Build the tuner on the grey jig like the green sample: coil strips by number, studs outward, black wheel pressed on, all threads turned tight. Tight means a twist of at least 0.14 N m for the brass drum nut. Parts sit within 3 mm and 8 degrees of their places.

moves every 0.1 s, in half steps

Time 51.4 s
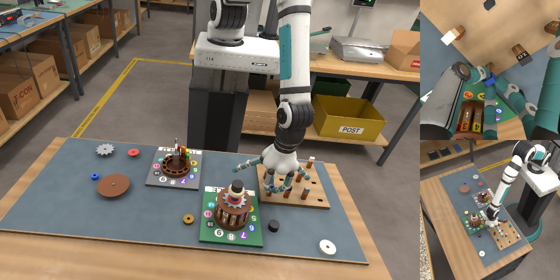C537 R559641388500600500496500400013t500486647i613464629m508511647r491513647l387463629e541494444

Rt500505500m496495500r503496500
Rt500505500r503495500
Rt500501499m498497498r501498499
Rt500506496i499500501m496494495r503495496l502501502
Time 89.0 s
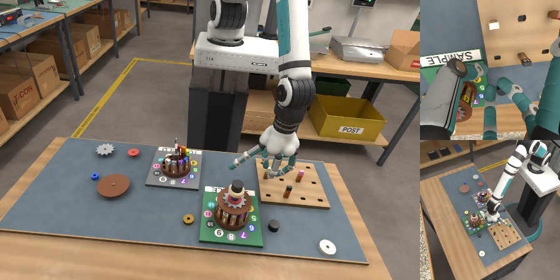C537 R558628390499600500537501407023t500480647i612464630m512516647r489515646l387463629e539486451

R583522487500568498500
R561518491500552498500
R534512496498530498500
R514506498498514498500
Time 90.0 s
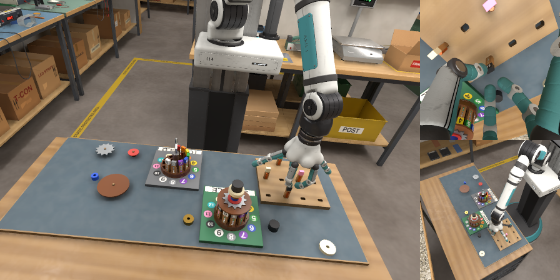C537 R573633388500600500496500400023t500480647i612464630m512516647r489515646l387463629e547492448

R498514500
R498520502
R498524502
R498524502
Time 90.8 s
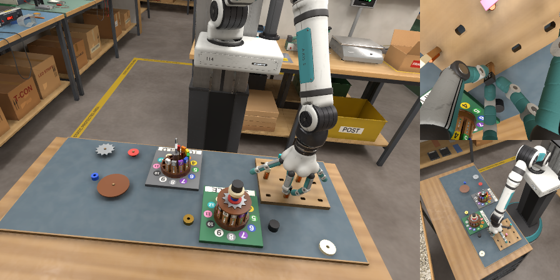C537 R573641387500600500496500400017t500484647i612464630m510514647r490514646l387463629e548497444

Rt500505500m496495500r503496500
Rt500505500m496495500r503496500
Rm496495499r503496500
Rt500503498m498497498r502498499
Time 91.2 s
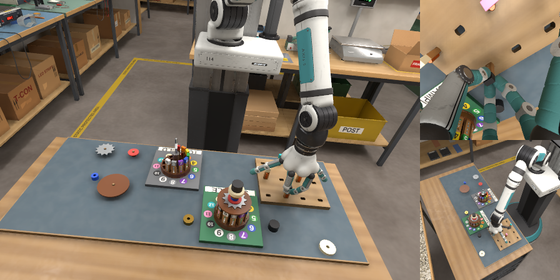C537 R573641387500600500496500400008t500488648i612464630m507510648r492510648l387463629e548497444

Rt500508495i497501503m495493495r504495496l503501503
Rt500513492i494502505m493490492r506491493l506502505
Rt500514492m492490492r507491493l506502505
R498488502i494502505m492489492r507491493l506502505
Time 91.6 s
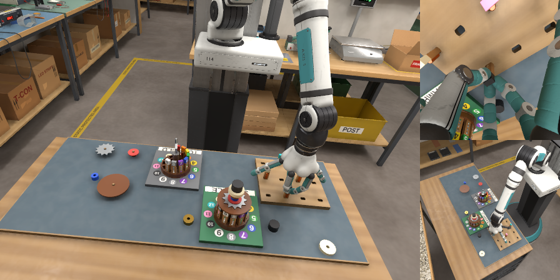C537 R573641387500600500496500400006t500489647i607465634m506509647r493509646l392465634e548497444

R496468502t500514492i494502505l506502505
R490450503500496500500i494502505l506502505
R479438506500488500500i494502504l506502504
R459434509500476500500i494502504m493489493l506502504
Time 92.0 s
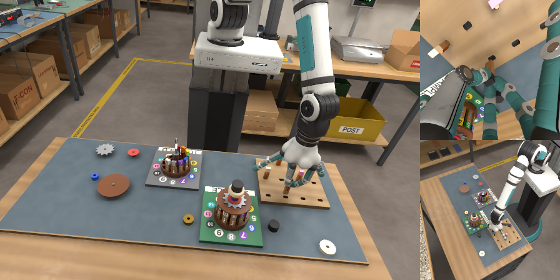C537 R571632388500600500500500400006t500489647i601467639m506509647r493509646l399467639e546491448

R431434516500460500500
R408436520502444500500i495502503l505502503
R390436522502434500500
R384436525500430500500
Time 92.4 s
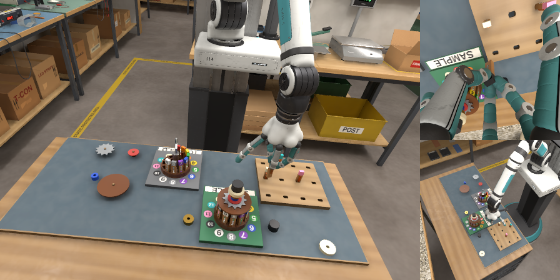C537 R553619391501600500538500407006t500489647i595469643m506509647r493509646l405469642e534479457

R382440527500428502500i497501501l503501501
R380444527500428502500
R380446523500428502500i497501501l503501501
R380450523500426502500i496501502r506490494l504501502
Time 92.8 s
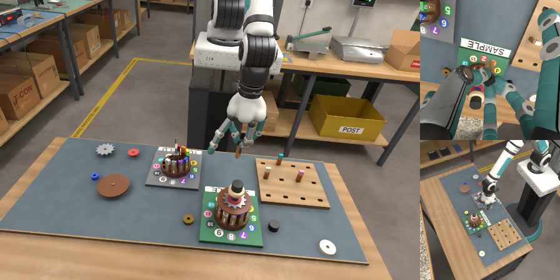C537 R528606397501600500580499440006t500489647i592471644m506509647r493509646l408470644e522470468

R380458525500426502500
R380466525500428502500
R380476525500428502500
R382486525500428502500
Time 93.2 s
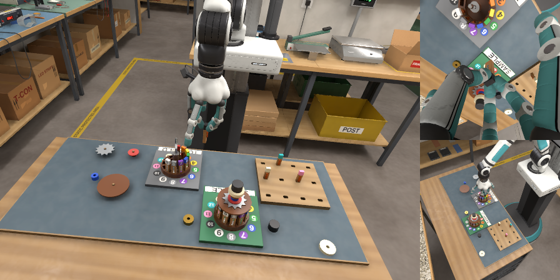C537 R503599402501600499599499489006t500489647i589471645m506509647r493509646l411471645e513466475

R384502525500428502500
R392522524500434502500
R410546520500446502500
R433568514500460502500
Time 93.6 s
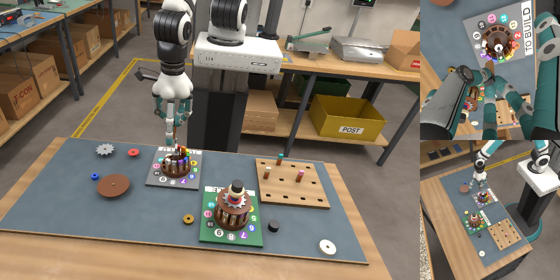C537 R480604407501600500593499536006t500489647i589471646m506509647r493509646l411471645e505468474

R461588508500476502500
R482596504500488502500
R496592502
R500580502
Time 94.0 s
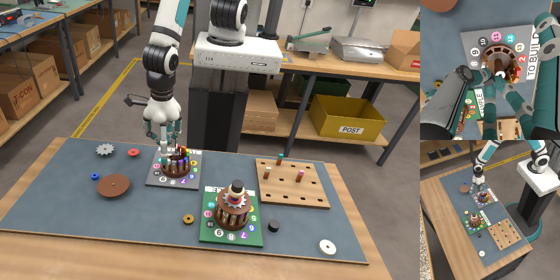C537 R475621407501600501588499547006t500489647i589471646m506509647r493509646l411471645e498477461

R500560502
R500540502
hold
hold
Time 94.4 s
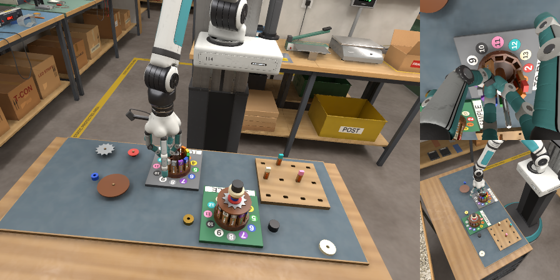C537 R475633407500600500588500547006t500489647i589471646m506509647r493509646l411471645e495483456

R500498502
hold
R500500502
R500500502
R500502502
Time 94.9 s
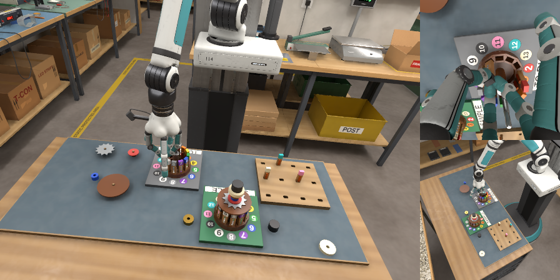C537 R475633407500600500588500547006t500489647i589471646m506509647r493509646l411471645e495483456

R500504502
R500504502
R500506502
R500506502
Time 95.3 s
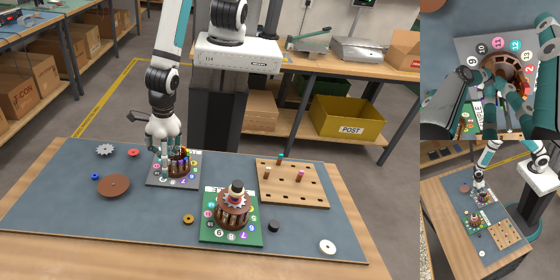C537 R475634407500600500588500547006t500489647i589471646m506509647r493509646l411471645e495484455

R500508502
R500510502
R500510502
R498508502t500508496m496493496r504494496
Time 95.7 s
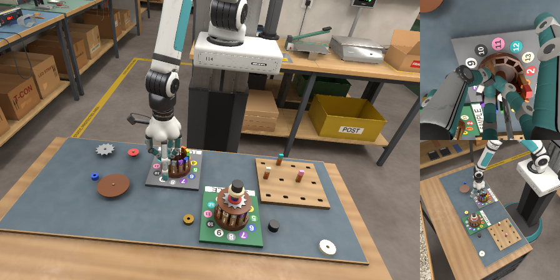C537 R475637408500600500588500547006t500489647i589471646m506509647r493509647l411471645e494485453

R498504502t500501499m499499499r501499499
R500502502t500499500m500501500r500501500
Rm500501500r499501500
Rm501501500
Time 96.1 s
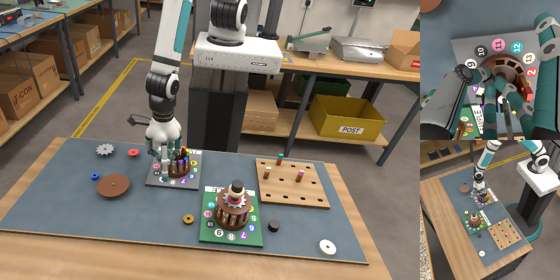C537 R475637408500600500588500547009t500487647i589471646m507510648r492511647l411471645e494485453

Rt500499500r499501500
Rt500496499m503503499r498503499
Rt500492499i511496494m505507499r495506499l489496494
R500482502t500494499i515495491m504506499r496505500l487496492
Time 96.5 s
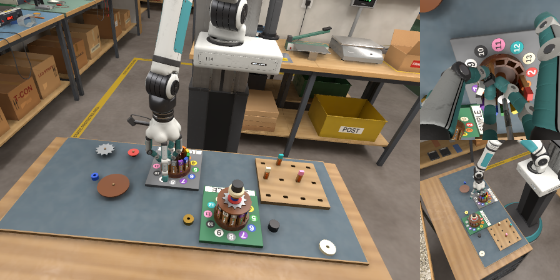C537 R475638408500600500588500547016t500484646i590471645m509513647r491513646l409471645e494486453

R500460502t500497500i515495491m503503500r498503501l484495489
R498436502i513496491l487496491
R500420502i510497492l491497493
R502416502500502500500i507498494l494498495
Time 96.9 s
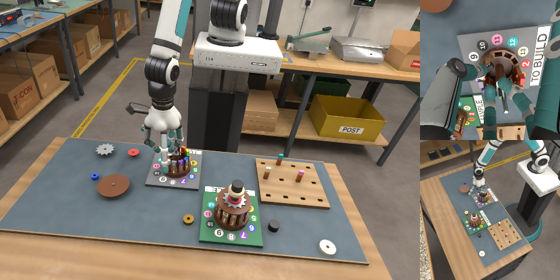C537 R475625408500600500588500547023t500481646i609465633m512516647r488516647l392465633e497478460

R508424501500504500500i504499496m499500500l495498496
R524442501500512500500
R546460501500524500500i504499496
R570476500500538500500
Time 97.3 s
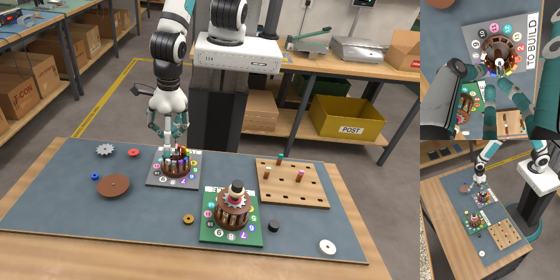C537 R480613407500600499593501538023t500481646i610465632m511516647r488516647l387463629e503471469

R593488502502550498500
R607498500500558498500
R611506502500560500500i504498496
R611512502500560498500
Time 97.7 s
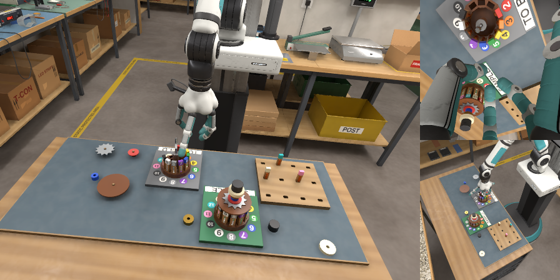C537 R502612407499600500600501498023t500481646i611464631m511516647r488516647l387463629e513469470

R611518502500560498500
R611524500500560498500i501500499
R613526499500562498500
R611528500500562498500
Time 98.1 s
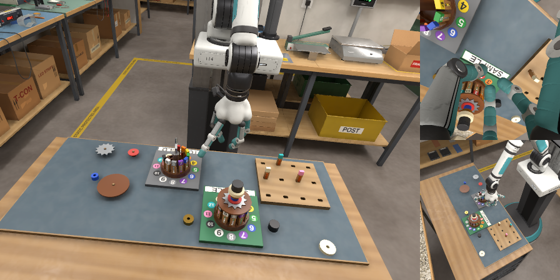C537 R526617407499600500589501455023t500481646i612464630m511516647r488516647l387463629e523471466

R611528502500560498500
R611530502500560498500
R611530500498562498500i502499498
R611530500498562498500
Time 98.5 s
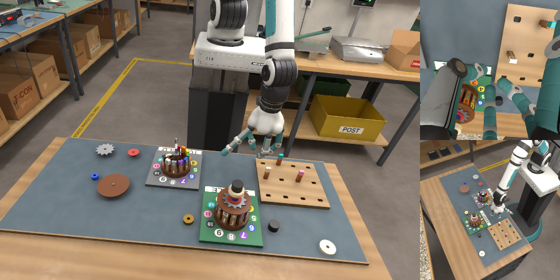C537 R548623407499600500565501424023t500481646i611464631m511516647r488516647l387463629e535476461

R611528500500560498500
R609526500500560498500i501500499
R606524498500558498500
R595520500500552496500
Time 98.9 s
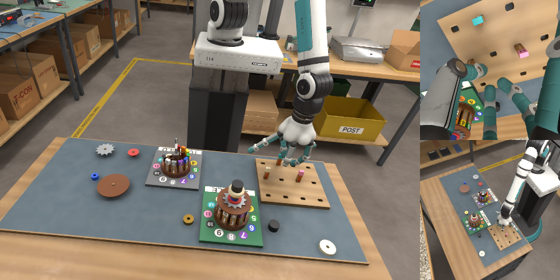C537 R575629406499600500520501402023t500481646i612464630m511516647r488516647l387463629e548483458

R576516500500542496500
R550512500500530498500
R526508501500516498500i502499498
R508504501500506498500
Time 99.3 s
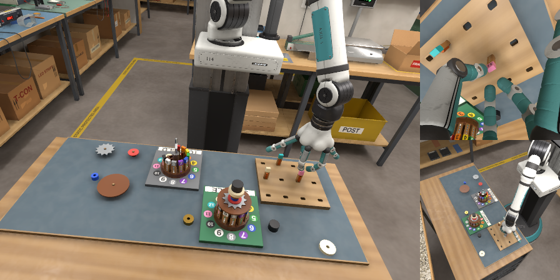C537 R587633406500600500497500400023t500481646i612464630m511516647r488516647l387463629e555487456

hold
R498498502i500500499
hold
hold
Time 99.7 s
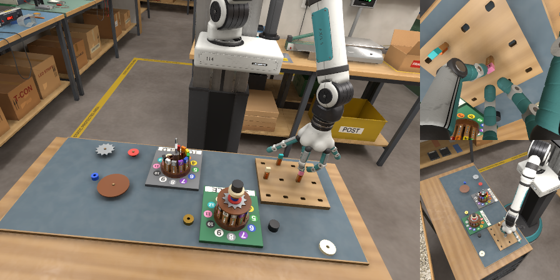C537 R587633406500600500496500400023t500481646i612464630m511516647r488516647l387463629e555488456

R498502502
R498508502i500500501
R498516500
R498522500i500500501
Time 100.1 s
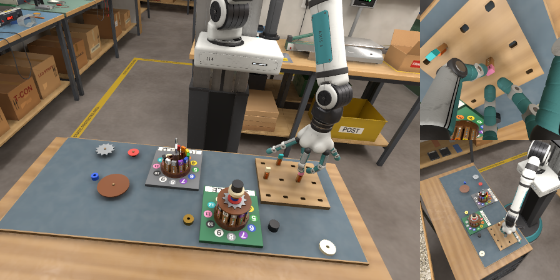C537 R587635406500600500497500400023t500481646i613463629m511516647r488516647l387463629e555489455

R498524502498500500500
R498524502r501499500
R498520502t500503500m498497500r503496500
R498510502t500504500m497496500r503495500
